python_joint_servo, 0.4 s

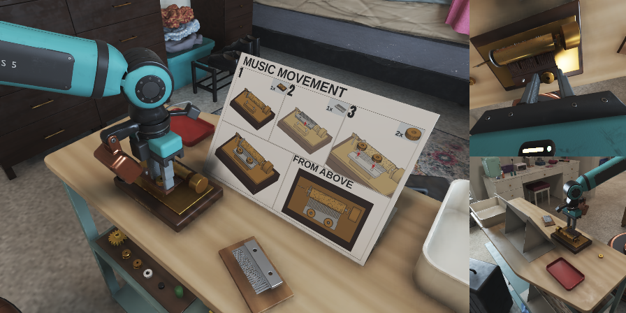R joints 15 5 107 0 68 158, 665 -163 841, 0 0 -100, 12 -99 0, 34. Camera 443 -643 1304, 52 59 -62, 75 -66 1
arm.servo_j([0.263, 0.084, 1.865, -0.001, 1.185, 2.763])
arm.gripper.move(0.034)

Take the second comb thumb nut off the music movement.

arm.servo_j([0.263, 0.085, 1.866, 0.000, 1.185, 2.751])
arm.gripper.move(0.000)
